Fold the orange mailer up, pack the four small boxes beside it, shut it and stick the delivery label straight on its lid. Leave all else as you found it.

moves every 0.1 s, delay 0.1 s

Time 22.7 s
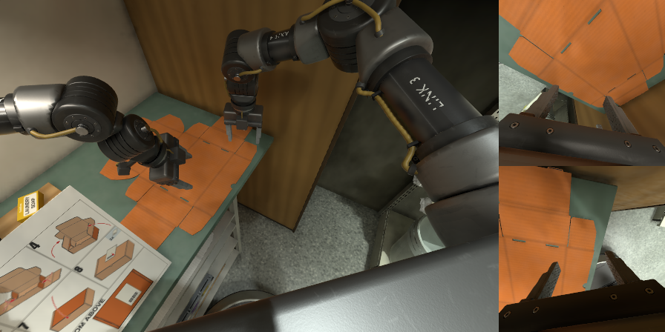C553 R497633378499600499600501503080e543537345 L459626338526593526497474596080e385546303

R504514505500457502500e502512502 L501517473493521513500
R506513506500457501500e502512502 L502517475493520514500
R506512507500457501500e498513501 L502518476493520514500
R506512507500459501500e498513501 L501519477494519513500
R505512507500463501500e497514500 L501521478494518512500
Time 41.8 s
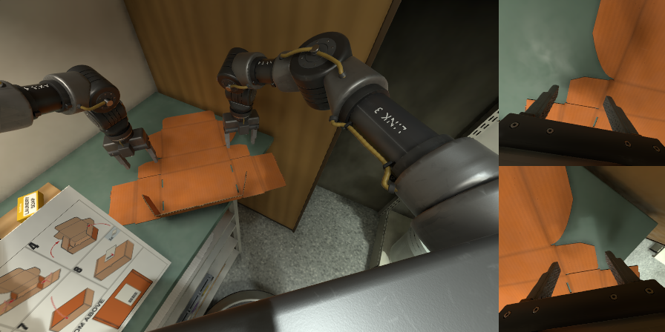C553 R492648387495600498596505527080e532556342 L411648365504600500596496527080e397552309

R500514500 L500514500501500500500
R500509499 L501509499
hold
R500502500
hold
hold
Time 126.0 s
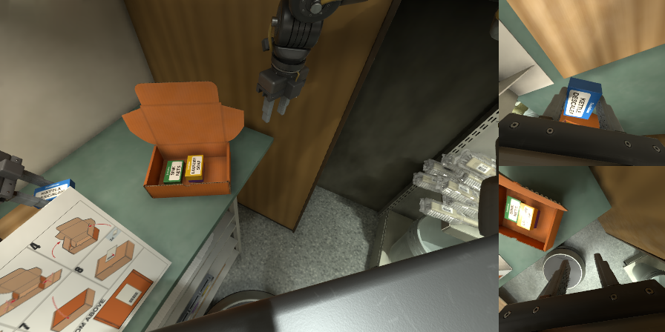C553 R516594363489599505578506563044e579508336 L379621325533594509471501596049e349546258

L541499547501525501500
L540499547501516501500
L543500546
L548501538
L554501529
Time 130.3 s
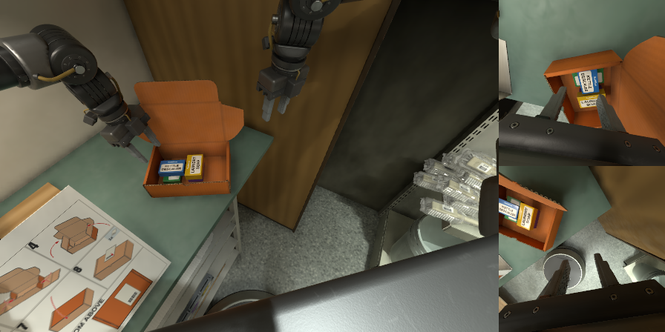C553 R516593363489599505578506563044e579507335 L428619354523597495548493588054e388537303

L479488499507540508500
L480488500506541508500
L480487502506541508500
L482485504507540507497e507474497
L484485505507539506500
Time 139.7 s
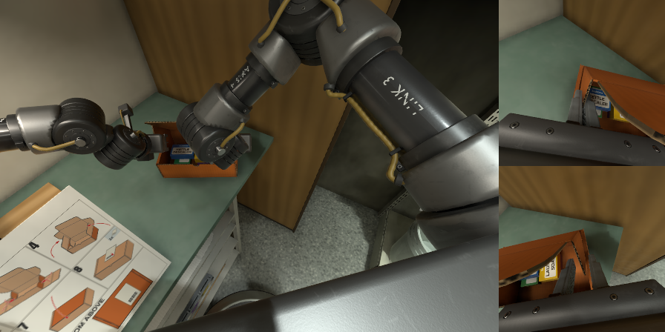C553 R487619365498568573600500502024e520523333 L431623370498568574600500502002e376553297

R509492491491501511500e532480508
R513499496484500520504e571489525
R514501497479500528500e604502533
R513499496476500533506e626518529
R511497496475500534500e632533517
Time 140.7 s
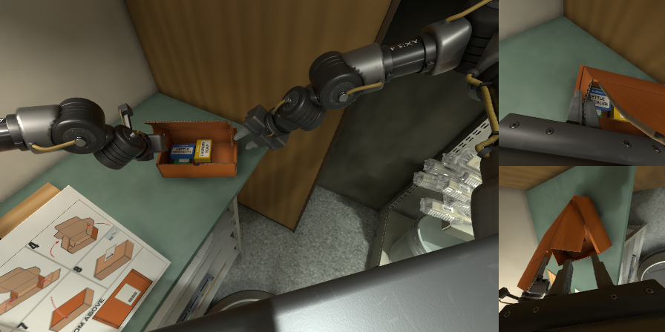C553 R496612359432569523564572474034e605542337 L431623369498568574600500503002e376553296

R508480503476500535500
R505478505476501535503
R503477505475501535500
R498480504477500532500
R491486503481500527500
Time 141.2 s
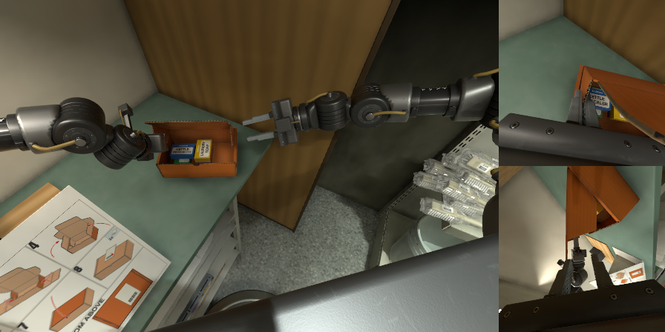C553 R498601360403524503517578440037e619562329 L431623369498568574600500503002e376553296

R489493501487500519500
R493498501493500510500
hold
hold
hold
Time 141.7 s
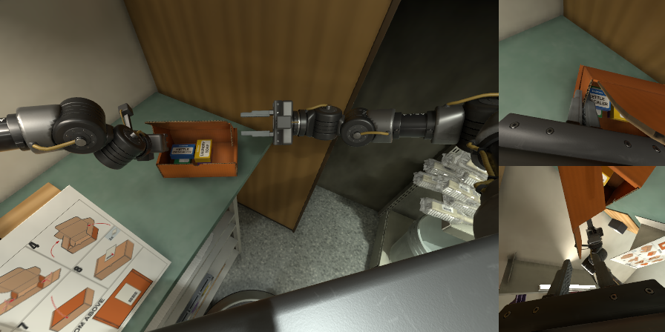C553 R495598360400503501501570428037e616570329 L431623370498568574600500503002e376553297

hold
hold
R499502502
hold
hold
hold
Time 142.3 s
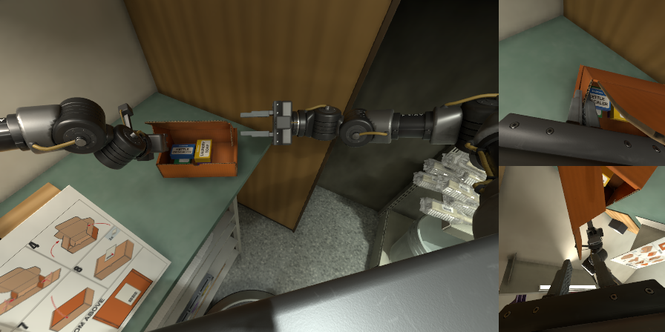C553 R495598360400503501501570428037e616571329 L431623370498568574600500503002e376553297

R491500502e493499505
R482500502499500500500e485499510
R477499503
R477499503
R477499503
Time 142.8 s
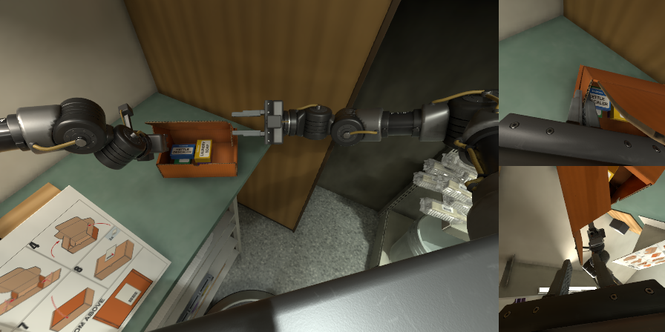C553 R487598361400503500502569428037e610571333 L431623370498568574600500503002e377553297

R478500503499500500500
R486499501
hold
R500500501
R500501501500500500464
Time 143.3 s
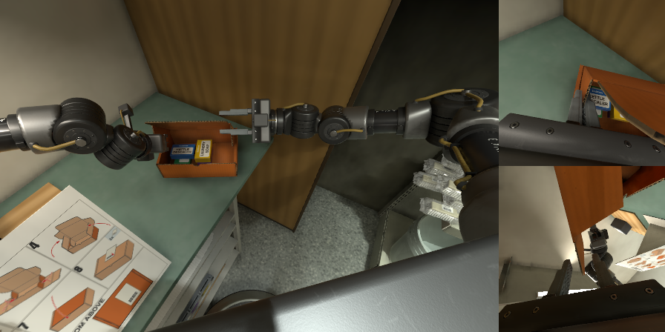C553 R481598362400502500502569427037e605572336 L431623370498568574600500503002e376553297

hold
hold
hold
hold
hold
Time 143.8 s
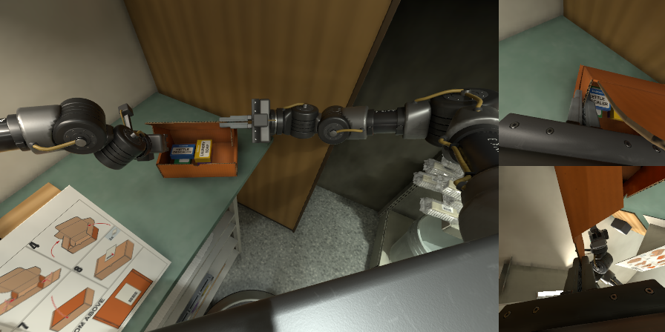C553 R481598362400502500502569427002e605572336 L431623370498568574600500503002e376553297

hold
hold
L500503501498500500522
hold
hold
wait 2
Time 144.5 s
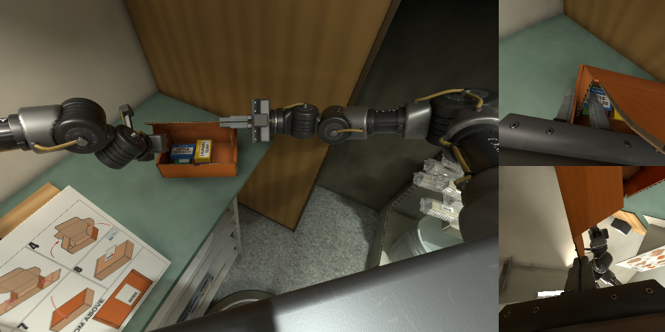C553 R481598362400502500502569427002e605572335 L431624370498569573600500503024e377553297

hold
L499495496
L499486489
L499479483499500500500e497480497
L499476481498500500500e498475496
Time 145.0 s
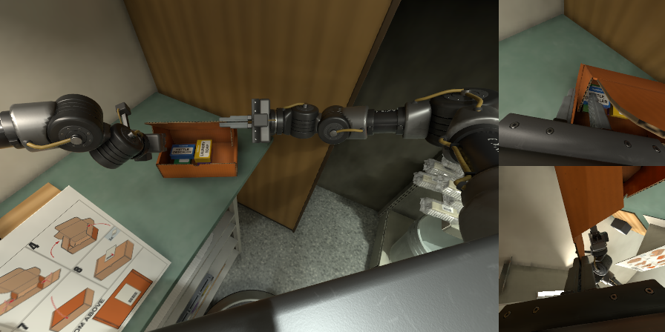C553 R481598362400502500502569427002e605572335 L431619366498569572600500503024e376549296

L494482485498500500508
L486489492498500498500
L479497497495497490515
L478501498489494478500
R500503498508500500500 L480502499485492469508
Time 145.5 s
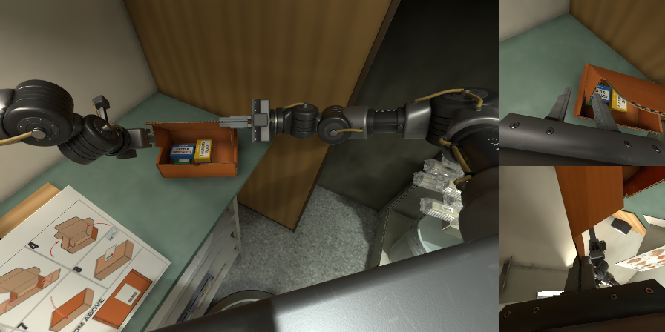C553 R481598362400502500502569427002e605572335 L424614361506575566599486507039e367546287

R500508494522500500500 L482502502484491465500
R501513491532500501500 L486503507484490465508
R501515491537500501500e497504500 L491506512484490464500
R500516493539500501500e496503501 L496508517484490464500
R500516495539500501500e496504501 L499509519484491465500
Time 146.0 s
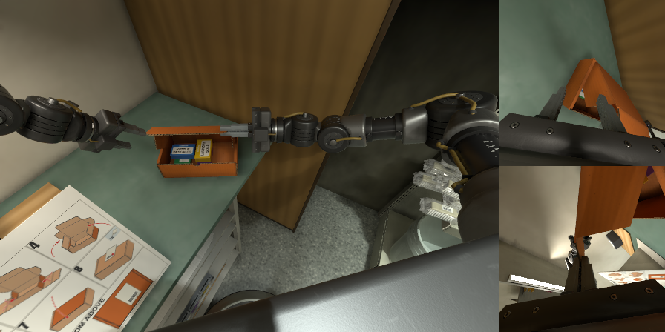C553 R482604358400501501501595470002e604574335 L418617366543576549571438533055e359554278

R500517496538500501500e494507501 L505509517485492467500
R500516498537501501500e493508501 L512508512487492471500
R500516501538501501500e492507502 L513506507491494480500
R500516502538501501500e491507502 L508503503495497490500
R500515504538501501500e491506502
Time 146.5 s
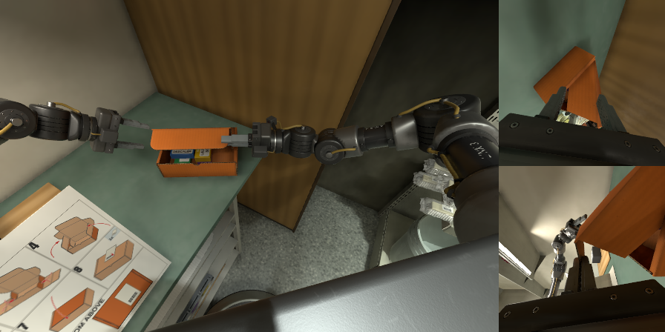C553 R482611357400498500499594534002e601577336 L422620371567561541537424553055e362565281

R500515506538500501500e489505503
R500514507538500501500
R499513508538501501500
R499510507529501501500
R499505505516501500500
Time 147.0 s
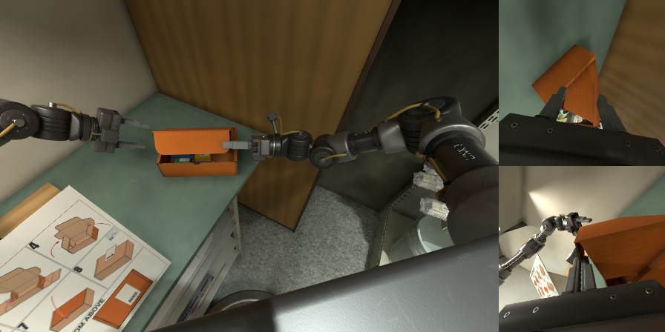C553 R481618360400497499497557582002e596580337 L422620371567561541537424554055e362565281

R500503499501500500500
R500504492491500500500
R501506488485500500500
R501507486483500499500
R501507486483500499500
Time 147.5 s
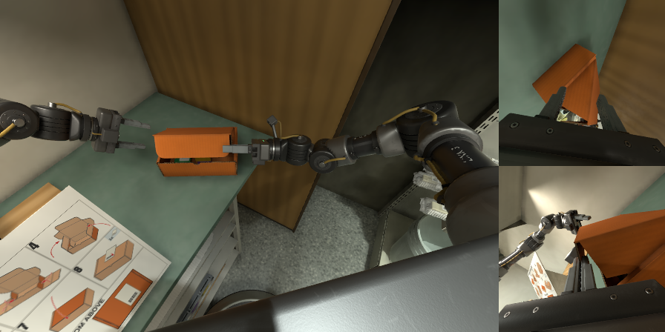C553 R482620357400497500498567574002e597582336 L422620371567561541537424554055e362565281

R501507487483500500500 L500500500
R500506488483499500500e501504498 L506503499502500500500
R500507489483499500500 L517508496505500500500
R500505491487499499500 L523512494507500500500
L520512493507500500500
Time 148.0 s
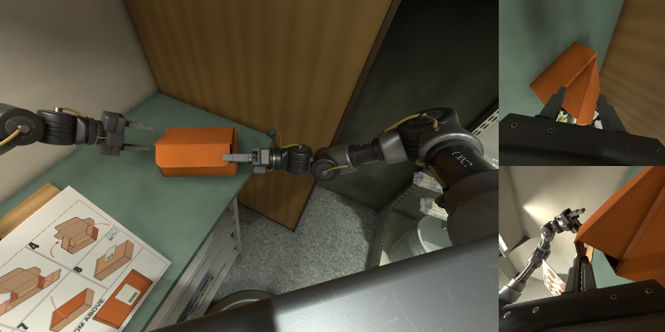C553 R482624351400498501499585552002e598585334 L427623370567559544537421549055e362568279

R500501498498500500500 L514510494507500500500
L507509496506500500500
L502506498505500500500
hold
R500500500
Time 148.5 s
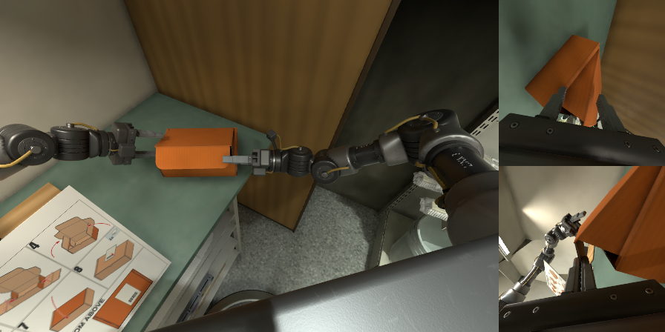C553 R482624351400498501499586551002e598585334 L431626368567555550537417542054e361573277

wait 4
R501499500
hold
hold
hold
R501500500501499500528
hold
hold
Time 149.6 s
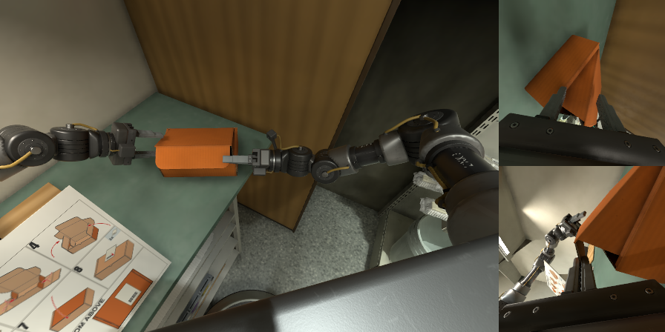C553 R482624351400498501499586551010e599585334 L431626368568555550537417542054e361573276

R500500500500500500500
hold
hold
R506499500498500500500
R516497500494500500500
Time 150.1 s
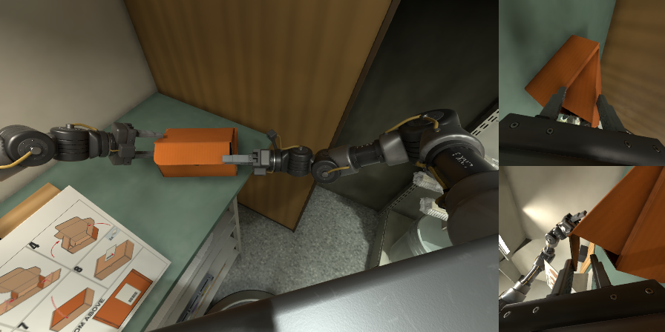C553 R482623351400498500498586550030e599585334 L431626368568555550537417542055e361573276

R525496499491500500500
R528495499490500500500
R523489497492500500496
R512479493
R503471491493503499492
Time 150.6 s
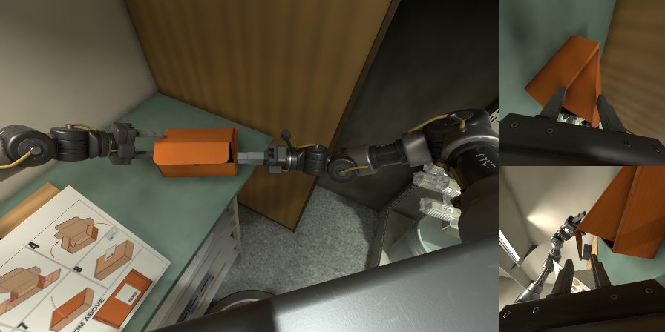C553 R493618349400498501499592539030e610580330 L431626368567555550537417542055e361573276

R498468492485510499500e516483496
R490473493477516498496e508490498
R480483495473519498500e494500504
R472492497471519498496e480509509
R468499498471520499500e470513514
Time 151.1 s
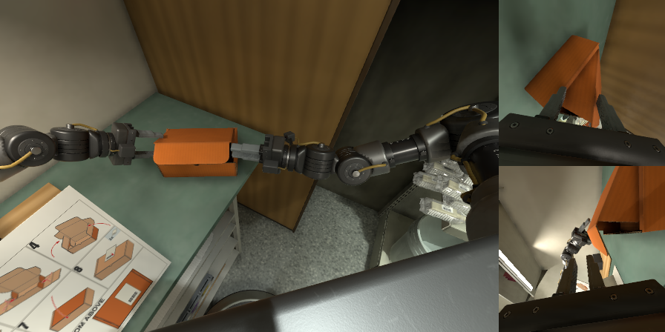C553 R486608346404506526507600501014e610577331 L431626368567555550537417542055e361573277

R468502498471520499496
R468504498471520498500
R467505498471520498500
R467505497470520497500
R471505497473518497490
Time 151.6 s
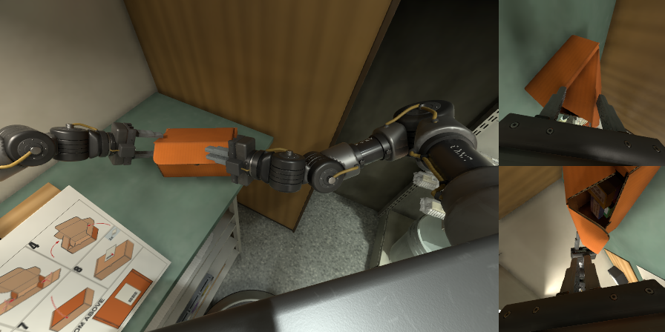C553 R470609345417528548501587450010e588580340 L431626368567555550537417542055e361573276

R478503498480515498500e455470518
R483503498484512498500e462471514
R485503498485510499500e461471510
R485502498485510499500e454469509
R485503498485510498500e447467507
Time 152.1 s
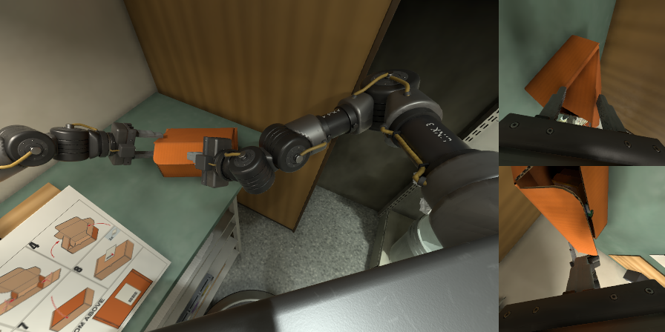C553 R460610343428545553489568428000e566566347 L431626368567555550537417542055e361573276

R485503499485510498500e446467502
R485504499485511498500e447473498
R482505498483512498500e449477494
R476506498479514498500e450483492
R470508498482513498500e455490489 Le499498500
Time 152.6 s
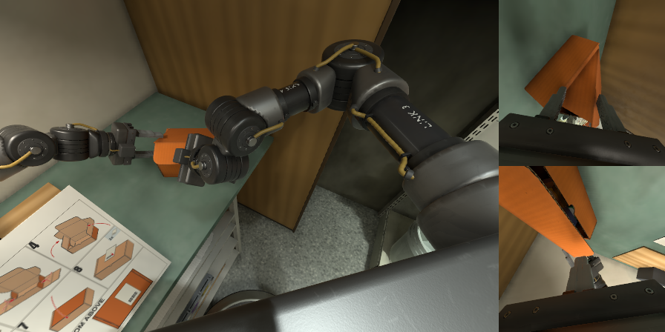C553 R451611342439561551475546415000e542553346 L431625368567555550537417542055e361573277

R467509499489508498500
R467508502
R468512504 L500503499
R475509504
R487506502
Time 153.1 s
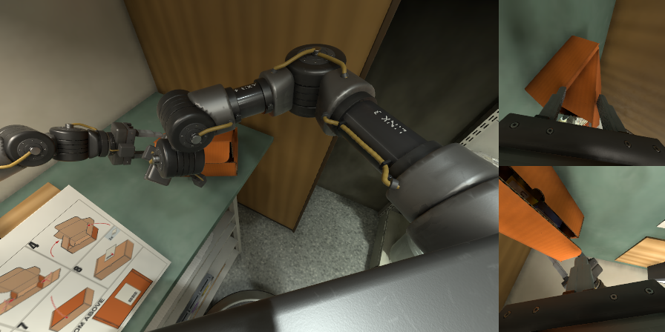C553 R435616343444567549470538413000e528557341 L431626368567554550536417542055e361572276

hold
hold
hold
R501504504
R502508508
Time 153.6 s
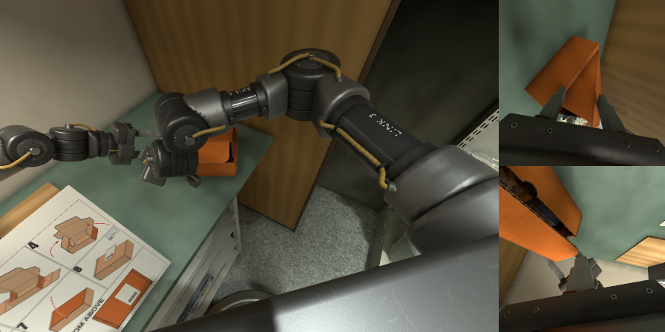C553 R434617343443567549470538413000e528558341 L431626368567554550536417541055e361572276

R502512509
R501514508
R500516509
R500516511e506507502
R500514514
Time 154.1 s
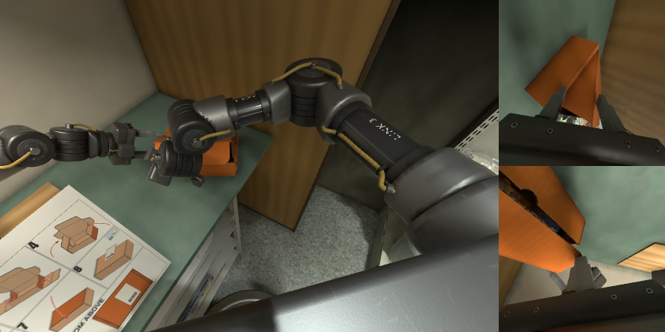C553 R435624348443567548470538413000e531562342 L431626368567555550537417541055e361572276

R501512516
R501510517
R501508517
R501505516
R501503514 L501502499499501501500
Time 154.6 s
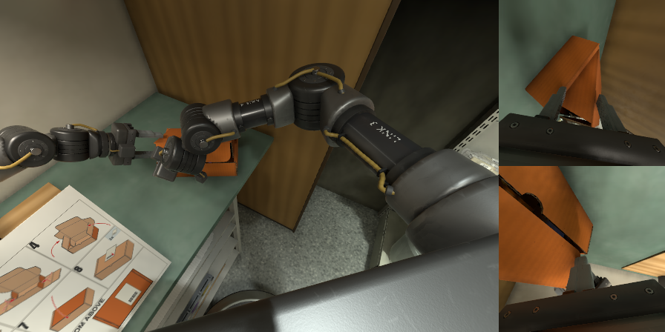C553 R435628355443567548470538412000e533565342 L431626368567554550537417542055e361573277

L504504499499505509500
L508506499499509518500
R501500502 L511507498498512524500
R500501501 L509507496498512523500
L505504496498508516500
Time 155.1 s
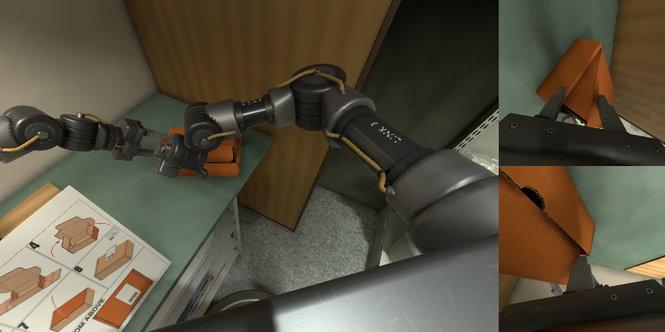C553 R435630357443567548470538412000e534565342 L434628368556572541562430536056e366564285

R498500499
hold
hold
hold
hold
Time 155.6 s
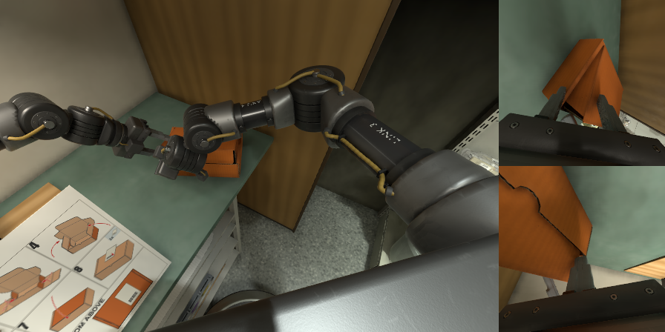C553 R435630356443567548470538412000e533566342 L434628368553575539567434535056e367562287

hold
R503495490e500496501 L499502499498509512500
R509491479501498499500e502492502 L497502500496517523500
R522488477503489495500e516485507 L496501501497517525500
R535488482504480490500e530476511 L497503500499512521500
R542489487505474486500 L497505499500509518500
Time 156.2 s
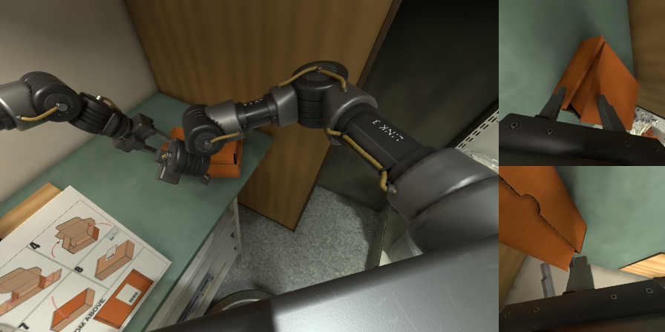C553 R440627349442568545480541411000e539560344 L433629368539588529586455522055e377552297

R542489489505472485500 L497505500500509517500
R543490494505471485500 L497506500501508517500
R544490499505471486500 L498507500501508517500
R544490507505472486500e539472502 L499507500501508517500
R542491514505472486500e534471499 L500507501501509516500
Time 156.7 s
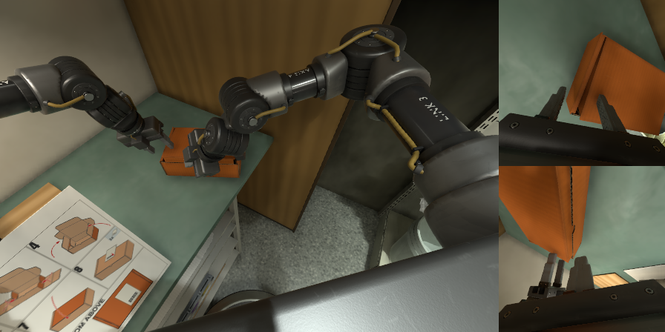C553 R462621346443579524532548419000e560547348 L432631368516595526598482508055e387546304

R539492520505472485500 L500507501501508516500
R537494524505472485500 L500506501500508515500
R536493527505472485500 L500504501500505510500
R536494528505472486500 L500499501499502504472
R535493529505473486500 L500486500495501496500
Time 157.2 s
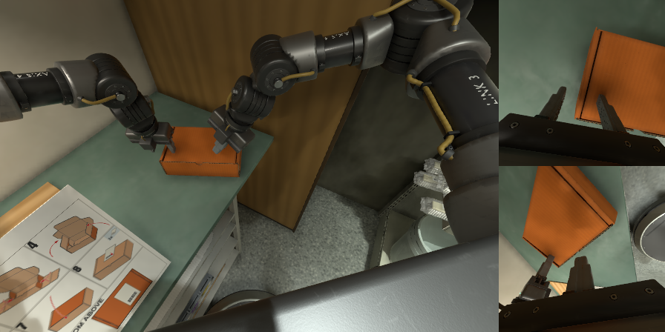C553 R481617357457590508576541450000e569534346 L432633368497597526600504496055e396543308

R535494529506473486500 L499472500491501491460e500480498
R535494528506473486500 L494465504488501489460e505478500
R534494526505474486500 L490465510487501489472e514483504
R523496518503483491500 L486470515486501488500
R509498508 L484474516487500489500
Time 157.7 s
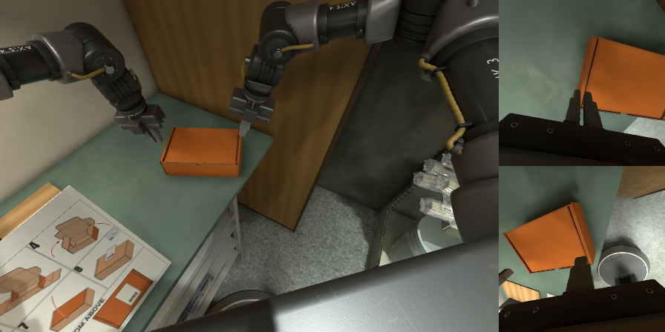C553 R498614371477597501597523493000e566525344 L429620371512599509599488495000e401536310

R502500502501499499500 L490483511493500493500
L497491505498500497500
L499498500
hold
hold
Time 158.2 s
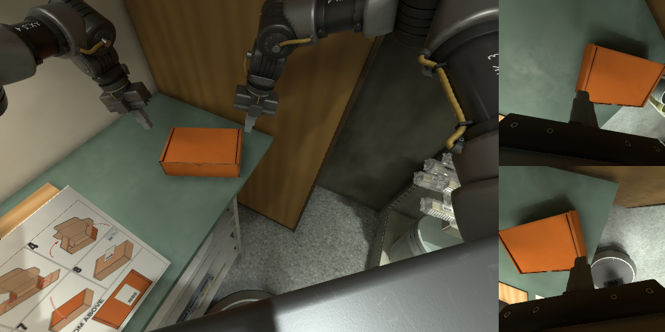C553 R499614372479598501598521496000e566525344 L425614374521598499598479496000e409535312

hold
hold
L501500500
hold
hold
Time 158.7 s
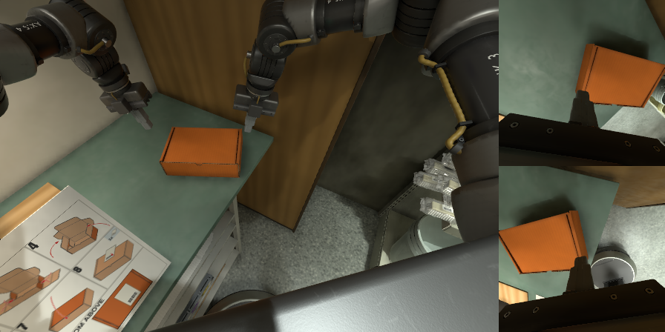C553 R499614372479598501598521496000e566525344 L426614375521598499598479496000e409535312

hold
L483501483501494498510e456496483
L465500466502488496512e419497464
L452497455503485494500e407498450
L451497454504485494509e420504446
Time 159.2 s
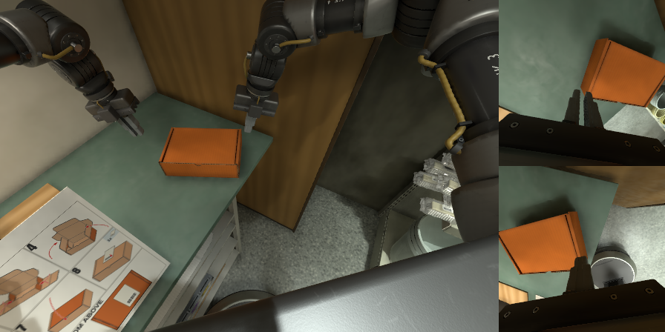C553 R499615372479598501598521496000e566525344 L415614364524597504597475508012e385535301

L453497455503485495500
L457498457503485495505
L458498458503485494500
R501500500 L455499456503485494506
R499500499 L453499455502485494500
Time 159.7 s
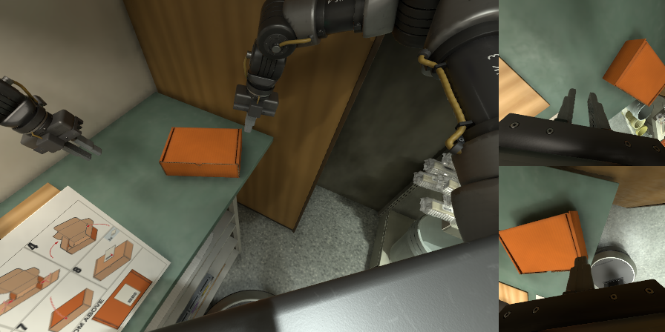C553 R499614372479598501598521496000e566525344 L392613342530594518589466531029e355539271

R499500499 L453499455502485495506
L455498457502485495500
L455499457503485495506
L455499456503485495500
L454499456503485495505
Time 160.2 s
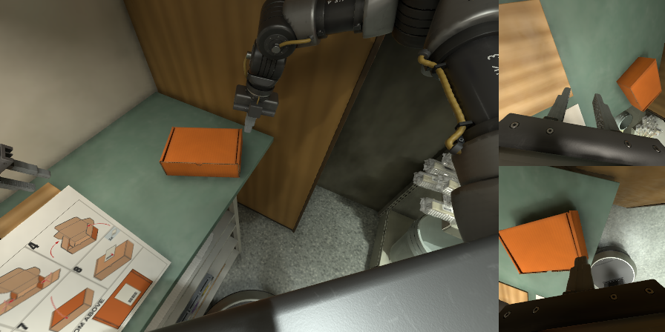C553 R499615372479598501598521496000e566525344 L369613320532590531574456551041e343545238

L454499456502485494500
L454499457502485494500
L454499457503484495500
L454499457503485495500
L454502456503485495500
